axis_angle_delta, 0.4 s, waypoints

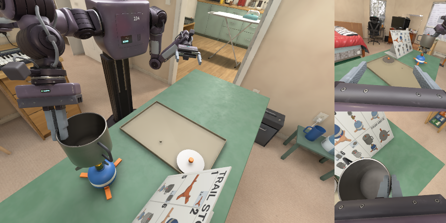R 569 -485 266, 47 -26 -85, -49 -87 0, 6. L 431 154 247, 75 -65 -14, -65 -76 6, 110. Base. Camera 897 -468 575, -50 54 -67, 67 73 9

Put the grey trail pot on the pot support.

right position: 0.0 0.0 -1.0; rotation: 0.03 -0.19 0.98 2.3; gripper: 0.0
left position: 0.0 0.0 0.0; rotation: -0.77 -0.63 0.00 0.1
base: 0.0 0.0 0.1
